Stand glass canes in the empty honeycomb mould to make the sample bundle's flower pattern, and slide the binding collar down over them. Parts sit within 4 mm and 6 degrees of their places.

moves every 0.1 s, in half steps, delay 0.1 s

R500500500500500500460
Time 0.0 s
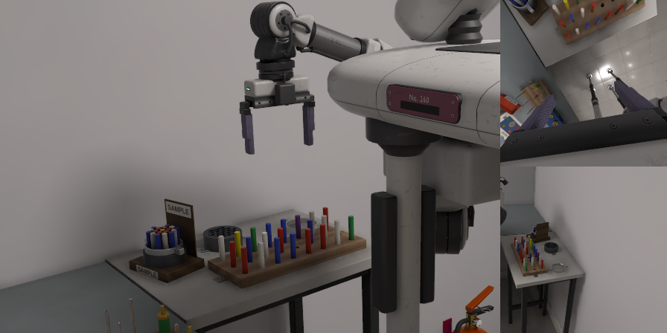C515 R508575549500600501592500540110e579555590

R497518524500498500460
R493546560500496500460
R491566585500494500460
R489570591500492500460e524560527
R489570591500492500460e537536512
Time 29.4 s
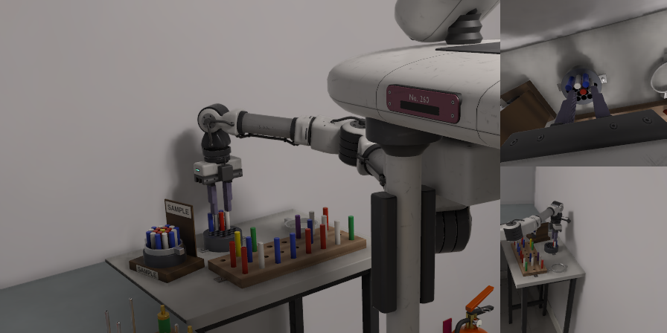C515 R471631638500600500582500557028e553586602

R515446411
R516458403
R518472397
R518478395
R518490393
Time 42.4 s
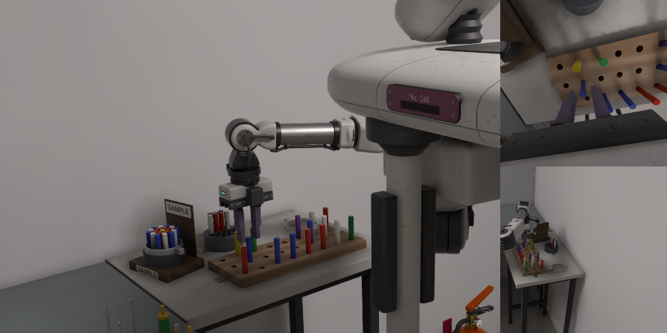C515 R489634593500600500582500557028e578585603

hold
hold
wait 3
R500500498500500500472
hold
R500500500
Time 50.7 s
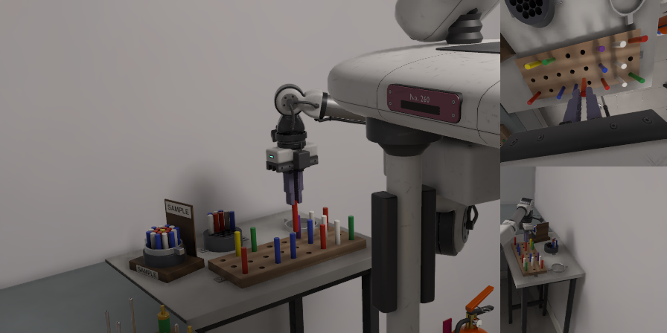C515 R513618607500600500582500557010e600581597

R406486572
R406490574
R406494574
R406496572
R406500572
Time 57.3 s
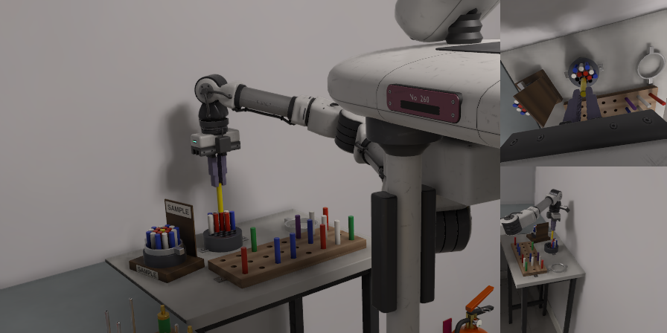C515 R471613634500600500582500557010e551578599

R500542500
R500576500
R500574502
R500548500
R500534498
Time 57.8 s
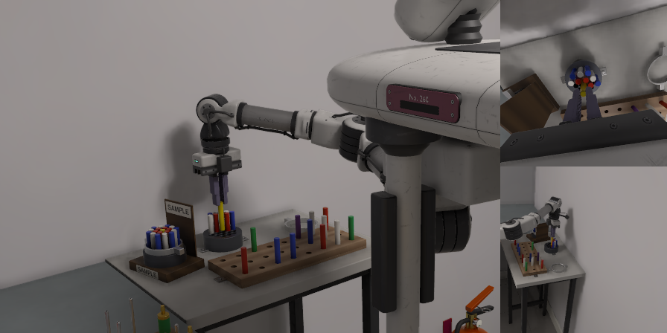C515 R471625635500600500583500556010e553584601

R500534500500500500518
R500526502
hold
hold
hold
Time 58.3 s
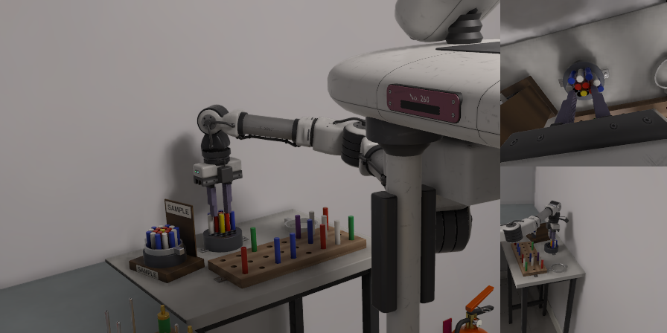C515 R471632635500600500582500557028e554587602

hold
hold
hold
hold
hold
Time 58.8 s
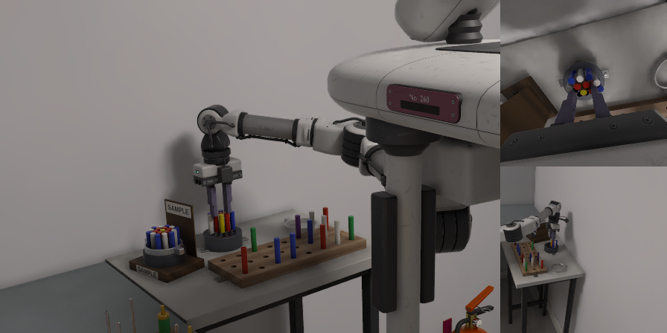C515 R471632635500600500582500557028e554587602

R508476471
R516452439
R521448417
R523464409
R525478404
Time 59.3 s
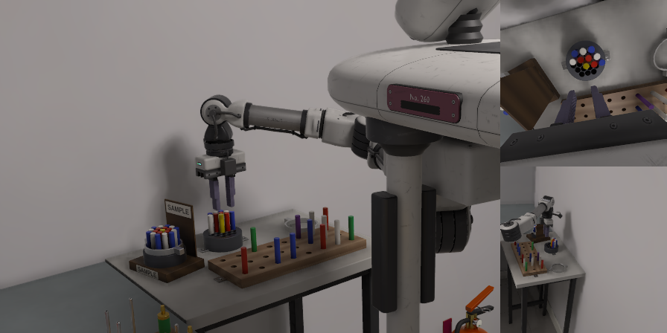C515 R474624622500600501582500557028e560583602

R526486400
R526492398
R524498400
R524508400e524488497
R526518402
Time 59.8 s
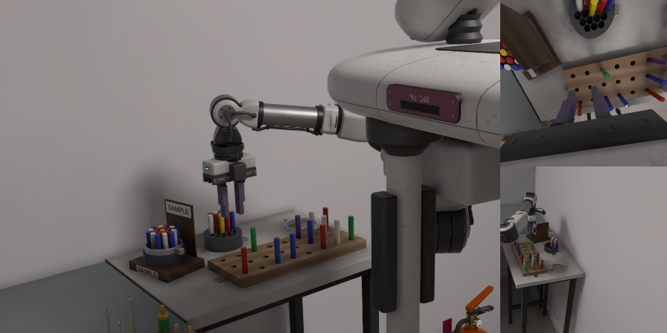C515 R481622596500600501582500557028e569580602

R525534406
R521548419
R513552447
R506544474
R502526492
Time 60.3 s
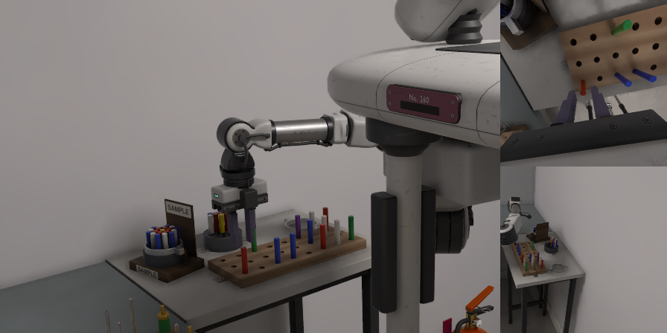C515 R486632577500600501582500557028e573581602

hold
R500500500
hold
R500500500500500500472
hold
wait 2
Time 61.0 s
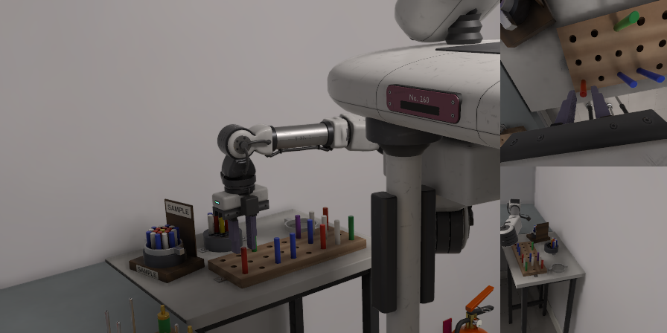C515 R486634577500600500582500557028e573583603

hold
hold
R500492500
R500454500
R496418506
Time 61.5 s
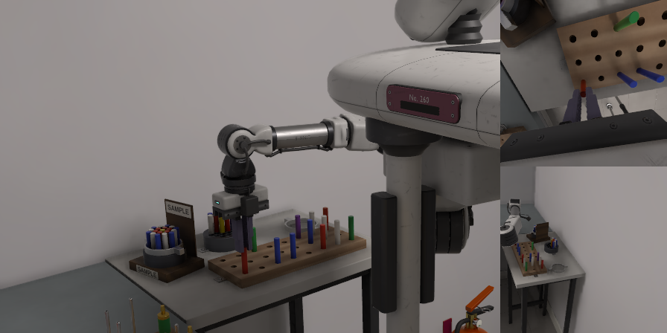C515 R486634577500600500582500557010e573582603

R488418539
R476442575
R468466598
R464478606
R464484610
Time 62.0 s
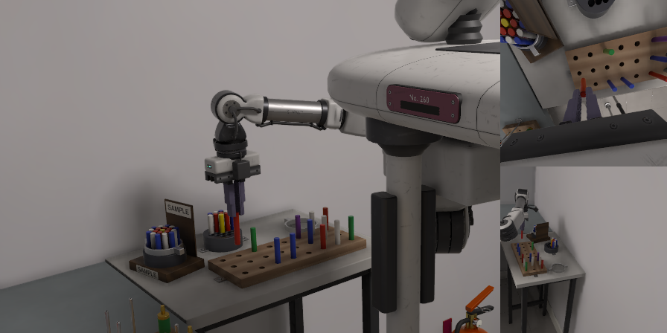C515 R482617590500600499582500557010e570577601

R464488612
R464492610
R464496610
R462498610
R466502604
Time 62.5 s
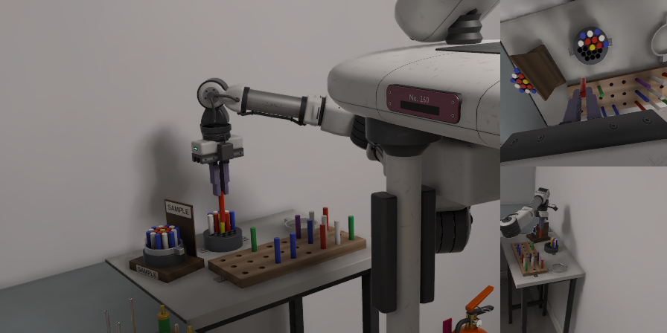C515 R472614618500600499582500557010e558577601

R478502567
R492502527
hold
hold
R500542502
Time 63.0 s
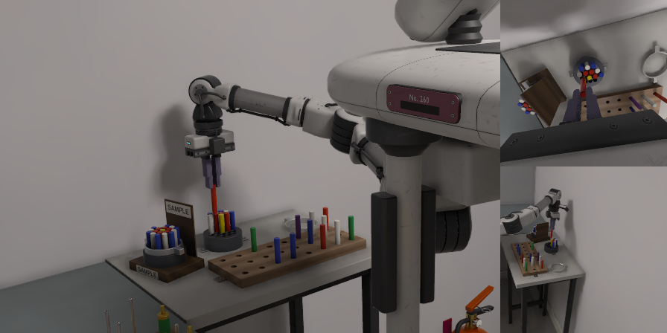C515 R468613632500600500582500557010e549578599

R502578502
R502578502
R500550500
R500536498
R500532500500500500518
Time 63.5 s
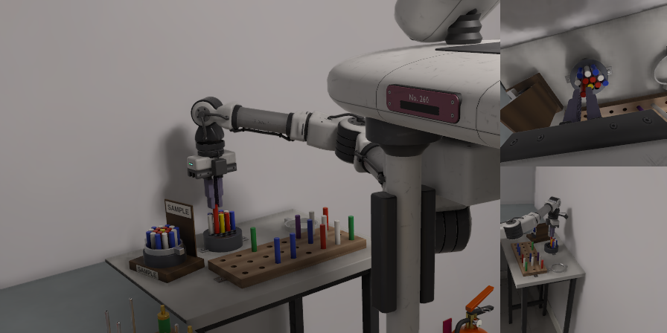C515 R468627633500600500582500557010e551585601

R500522502
hold
hold
hold
hold
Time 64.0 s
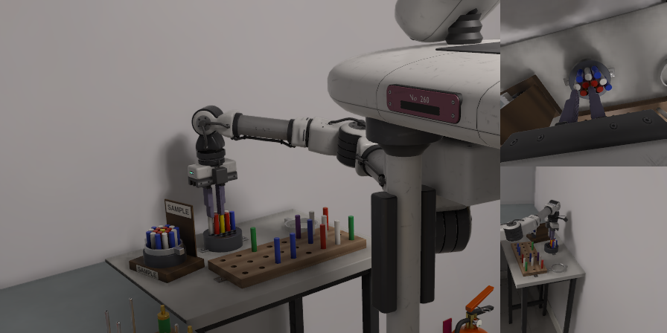C515 R468632633500600500582500557026e552587602

hold
hold
hold
hold
hold
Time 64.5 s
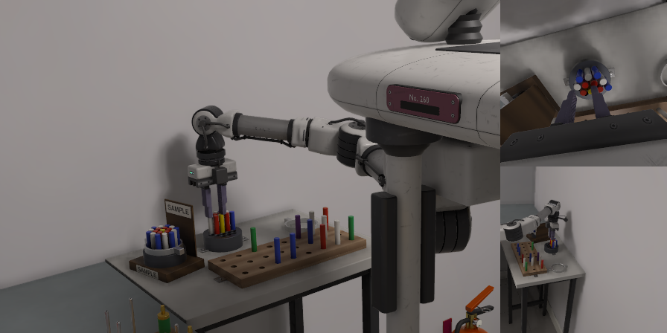C515 R468632633500600500582500557028e552587602

hold
R522476471
R547454443
R564460422
R571486414
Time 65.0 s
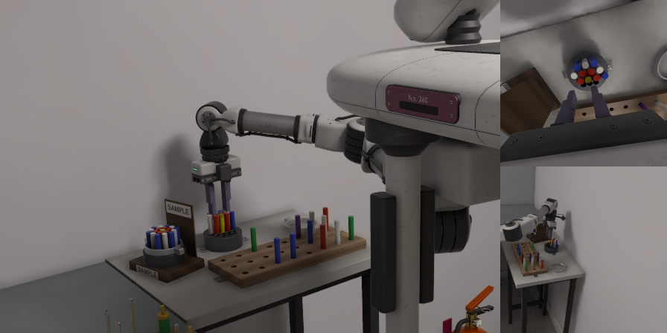C515 R472627627500600500582500557028e558584602

R575506408
R575512408
R575518408
R573524410
R571532412
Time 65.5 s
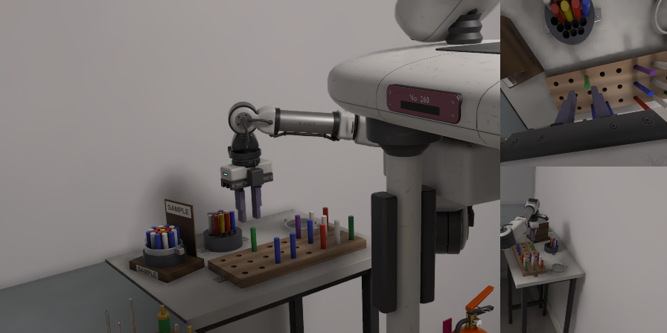C515 R491628604500600501582500557028e581583602

R565536418498500500500
R543524447
R517510479
hold
hold
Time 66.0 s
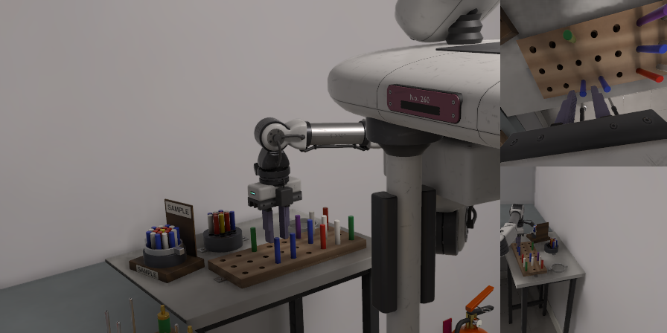C515 R504634589500600501583500556028e594586600

R500500500500500500472
hold
hold
hold
hold
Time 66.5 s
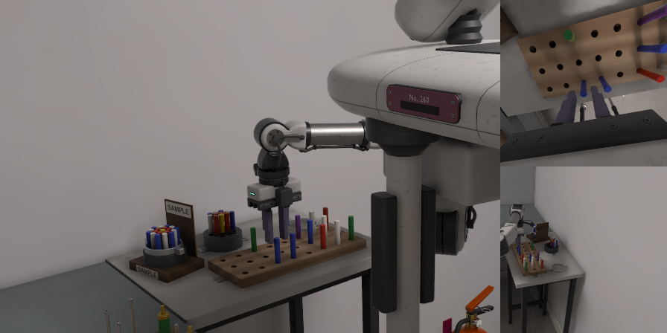C515 R504634589500600500583500556022e594586600

hold
R500492500
R500456500
R496418504
R475410525
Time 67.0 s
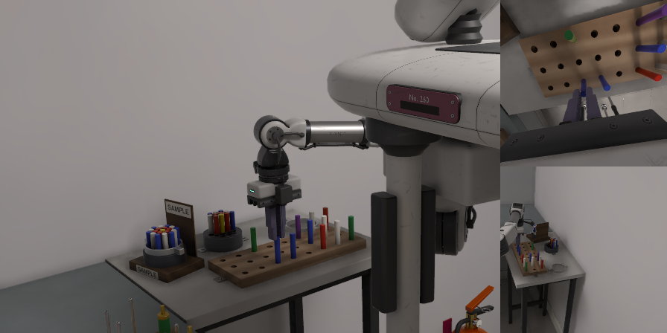C515 R504631589500600500583500556010e593584600

R451428551
R432454570
R425472581
R423482585
R421488585502500500500
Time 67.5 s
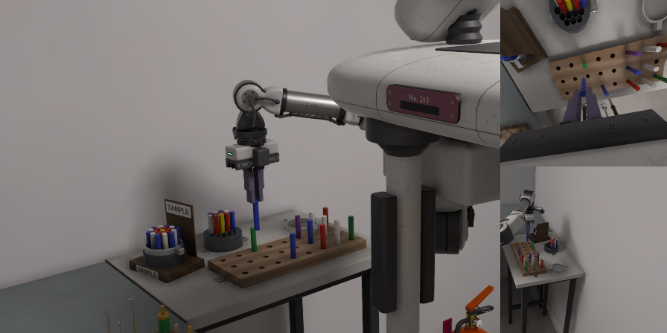C515 R491614602500600500583500557010e579577601

R421494585
R421500585
R421508585
R427512580
R453512551
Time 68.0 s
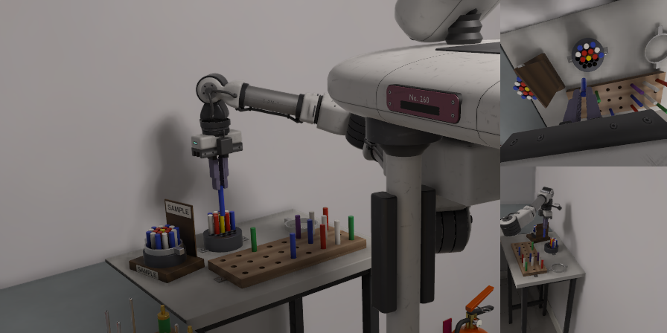C515 R471612623500600499583500556010e555577600

R481506519
R498502504502500500500
hold
hold
hold
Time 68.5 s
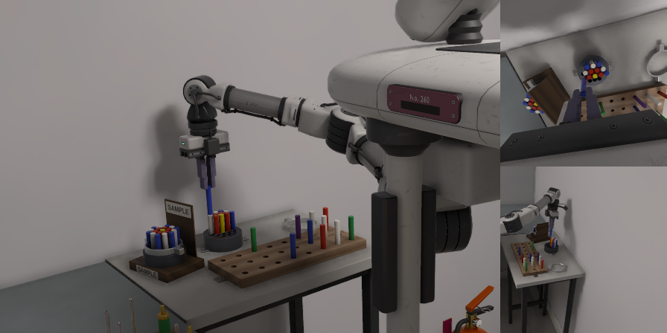C515 R464613630500600500583500556010e546578598

hold
R500540500
R500578502
R500578502
R498548500
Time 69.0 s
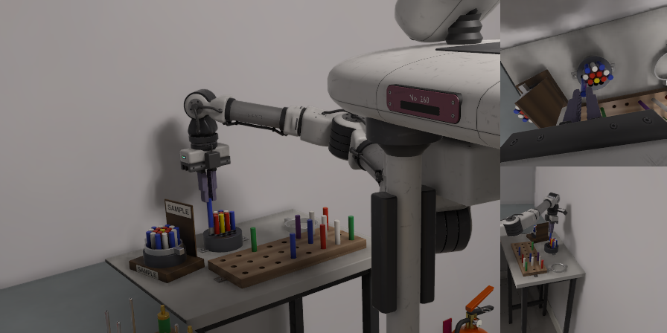C515 R464624630500600500583500556010e548582599

R500536498
R500534500500500500518
R500524502
R500508500
hold
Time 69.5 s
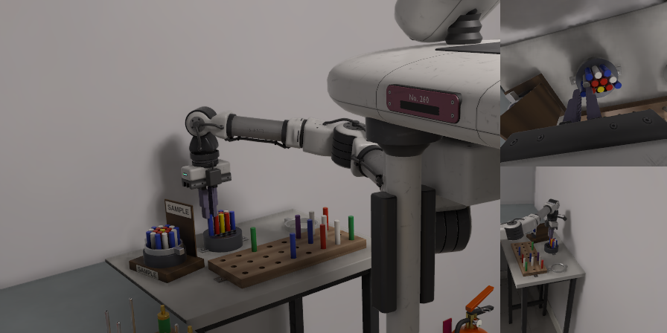C515 R464632630500600500583500556010e549587601

hold
hold
hold
hold
hold
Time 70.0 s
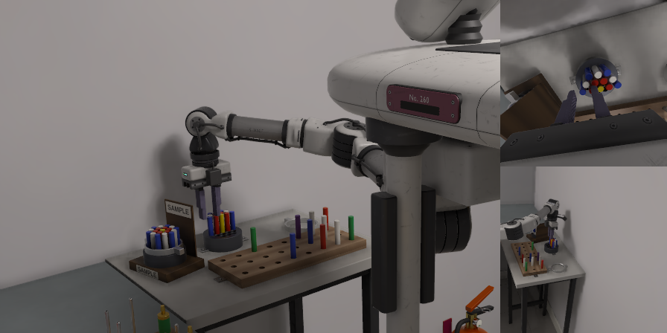C515 R464632630500600500583500556028e549587601

hold
hold
hold
hold
hold
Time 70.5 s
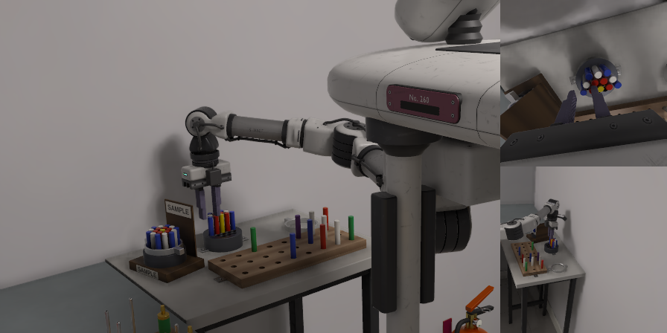C515 R464632630500600500583500556028e549587601

R512458501
R526418500
R550406501
R572424500
R590446503
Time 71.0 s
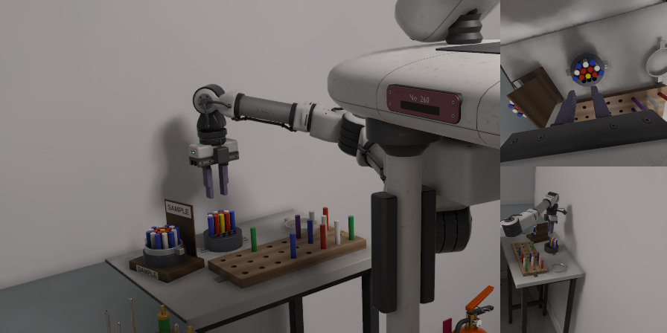C515 R472617630500600500583500556028e553581600

R600464502
R606484502
R608498504
R608512504
R604524504
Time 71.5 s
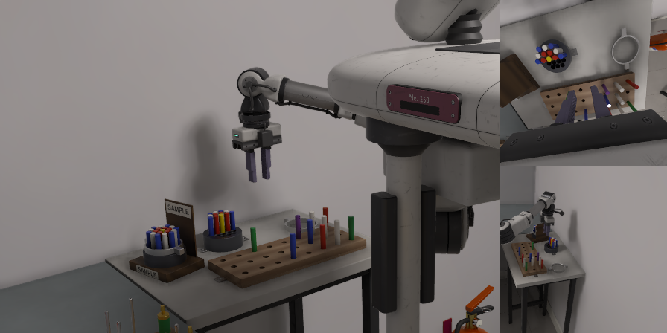C515 R499611631500600501583500556028e578577601

R600538502
R592552503
R580570501
R564580502
R538572502
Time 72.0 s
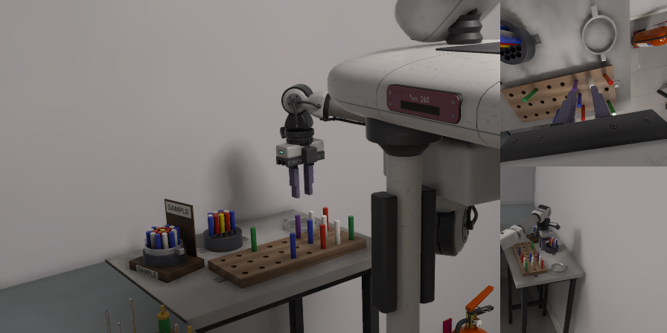C515 R523624632500600500583500556028e602584597

R516554501500500500500
R504530500
hold
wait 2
R500498500500500500472
hold
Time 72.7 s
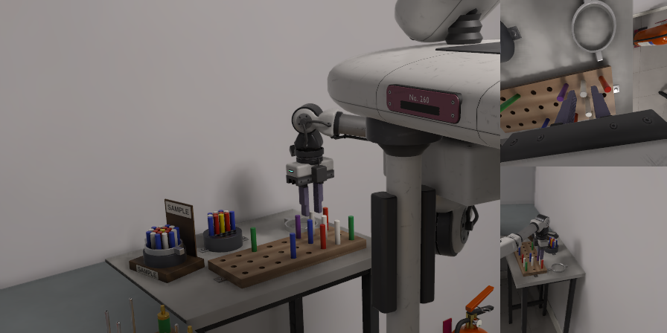C515 R526634632500600500583500556028e608591596

R500500500
hold
hold
hold
R500476500
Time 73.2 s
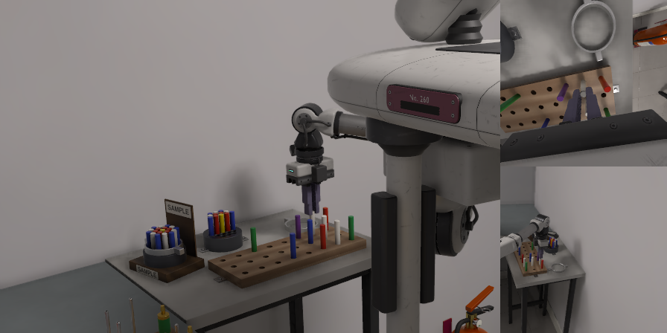C515 R526634633500600500583499556010e608590596

R500434500e492460496
R482414501e478426493
R448426503e448430505
R418452505e425456516
R402472508
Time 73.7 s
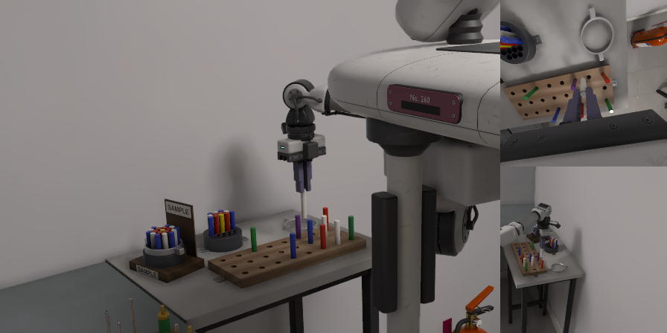C515 R519618633500600500582500557010e603579596

R398482508
R398486506
R398490506
R398492508
R404494508
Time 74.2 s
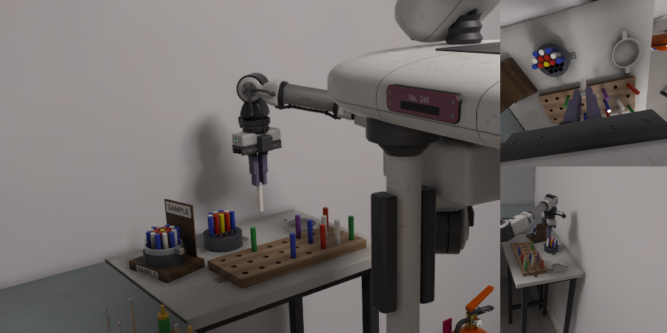C515 R493614634500600500583500557010e577575600

R416498505
R442502503
R474502502
R494500502
hold
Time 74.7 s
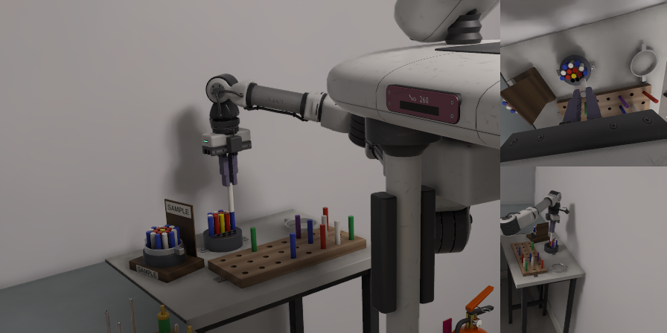C515 R477614635500600500582500557010e559576600

R500500500
R500524500
R502562502
R502578502
R502562502
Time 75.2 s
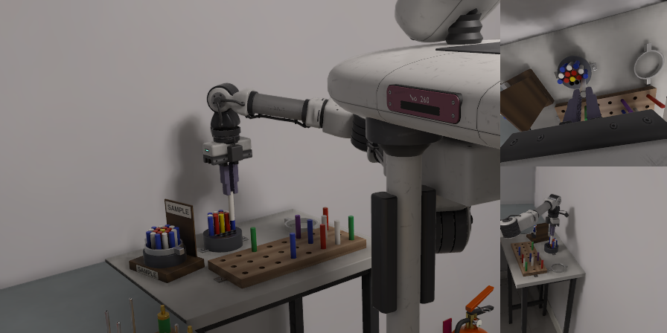C515 R478622635500600500583500556010e560578601

R500540500
R500534500
R500528500500500500518
R500516500
hold
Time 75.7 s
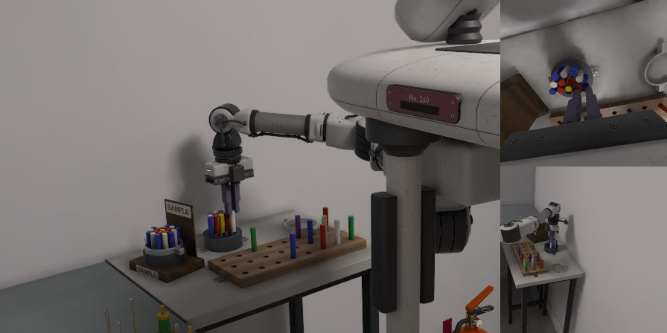C515 R478632635500600500582500557010e561584603

hold
hold
hold
hold
hold
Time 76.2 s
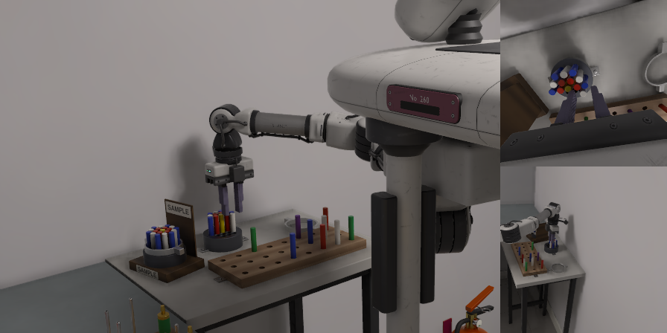C515 R478632635500600500583500556028e562584603

hold
hold
R500500500
hold
hold
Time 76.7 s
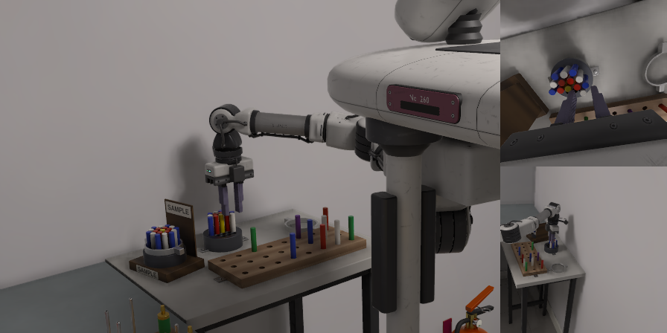C515 R478632635500600500583500556028e562584603

R516474499
R536436502
R562422502
R584438503
R600460504
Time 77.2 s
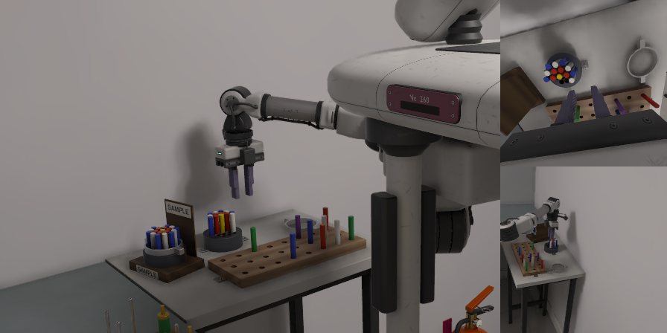C515 R487620636500600501583500557028e568579602

R607472506
R608486504
R609500506
R609516506
R604530504
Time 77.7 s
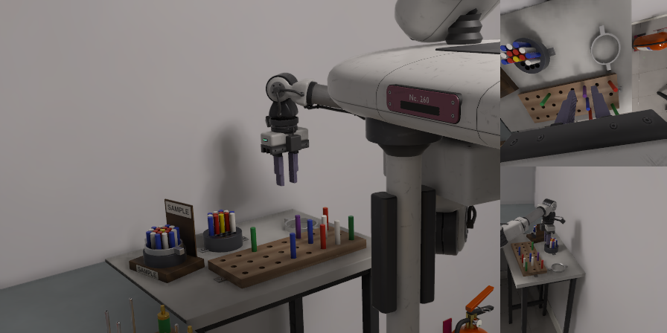C515 R515616637500600501582500557028e592577598

R592550503
R576570504
R550572503
R526560502
R508536502
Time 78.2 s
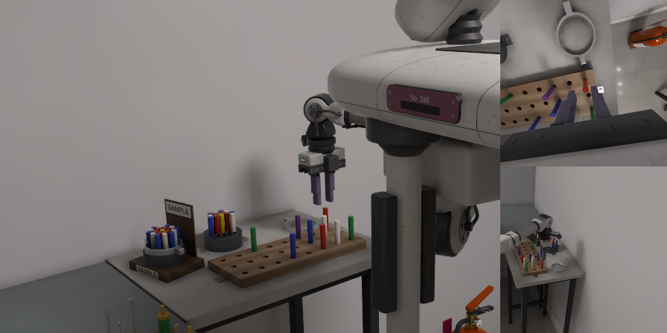C515 R535631638500600500582500557028e612585593

R500516500
hold
hold
R500498500500500500472
hold
hold
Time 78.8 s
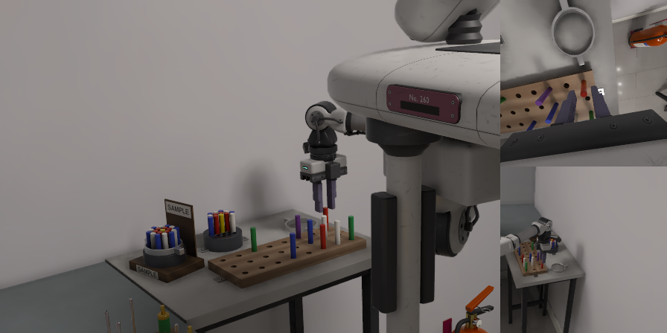C515 R535634638500600500582500557028e613587593

hold
hold
hold
hold
R500468500
R500426500
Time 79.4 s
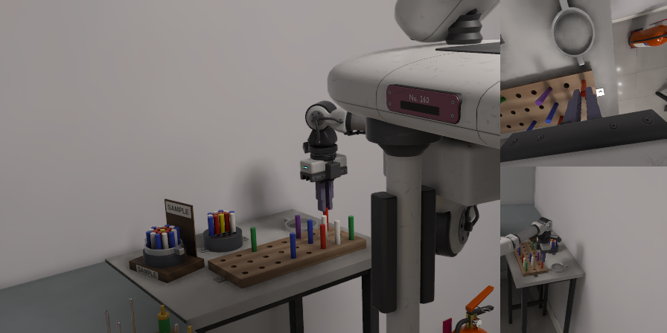C515 R535634638500600500583500556010e613587593

R476410497
R444426495
R415452493
R401470492
R397482490
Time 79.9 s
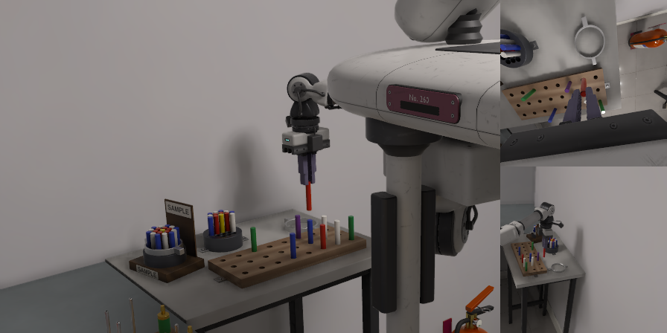C515 R522616637500600500582500557010e603578595

R395488492
R393492492
R393496492
R393498490
R393500490
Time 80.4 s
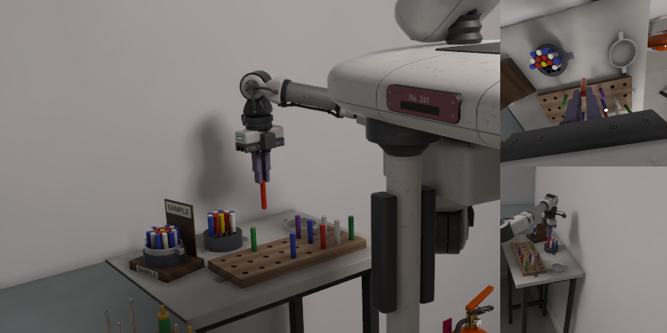C515 R495613635500600500582500557010e578575600

R403502494
R418504495
R446504497
R476502497
hold
